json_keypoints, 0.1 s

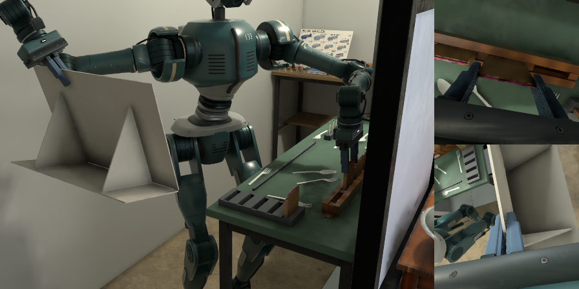R 259 -557 392, 37 46 -81, 48 -84 -26, 3. L 513 187 105, 5 7 -100, 49 -87 -3, 72. Base. Camera 1429 -716 623, -84 42 -34, 45 89 -1
{"right": {"points": [215.0, -611.8, 489.5, 253.5, -547.2, 395.2, 264.3, -566.5, 389.3]}, "left": {"points": [506.2, 178.7, 224.9, 535.4, 147.2, 103.8, 490.2, 227.1, 107.0]}, "base": [0.0, 0.0, 0.000]}

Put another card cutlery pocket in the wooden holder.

{"right": {"points": [214.2, -612.0, 490.0, 253.9, -548.3, 395.8, 263.5, -565.1, 390.6]}, "left": {"points": [504.6, 180.7, 218.9, 534.0, 149.5, 98.7, 491.3, 225.1, 100.1]}, "base": [0.0, 0.1, 0.000]}
